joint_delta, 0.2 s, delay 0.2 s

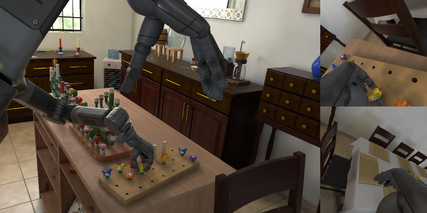R joints 116 54 -62 90 -96 109 -146, 440 -320 534, 0 0 -100, 100 0 0, 96, tips 15 -12 123, 21 106 124, 4 106 125, -13 107 122, -28 104 102. L joints 32 43 -41 106 29 -72 40, 493 226 50, 0 0 -100, -100 5 0, 8, tips 15 -30 124, 15 -62 126, 6 -44 74, -10 -41 66, -21 -39 59. Torso joints 373. Base. Camera 352 -688 637, 19 92 -34, 98 -17 8

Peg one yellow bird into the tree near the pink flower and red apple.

L513504506514513479499492t501490497i502511496m500500497r500500497l500500497 B500500500
